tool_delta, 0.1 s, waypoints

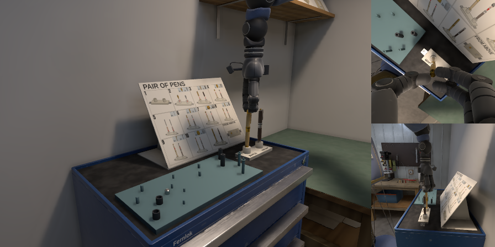R 219 150 787, 0 100 0, 18 0 98, 4, tips 0 -16 159, 15 12 161, -15 9 160. Base. Camera 312, -1 23 97, 100 2 0

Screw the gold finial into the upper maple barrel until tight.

R500500501500500501496t500511494i500491495m500494496 B500500500
